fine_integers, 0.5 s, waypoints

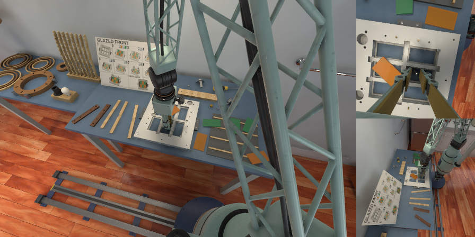R 468 388 884, 0 0 -100, -100 -1 0, 29. Base. Camera 50 227 1581, 55 13 -82, 24 -97 0
46788,38824,88427,22259,-22141,49,2933,0,0,0

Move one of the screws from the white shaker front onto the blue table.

46788,38827,88413,22261,-22141,54,39,-1,-1,0
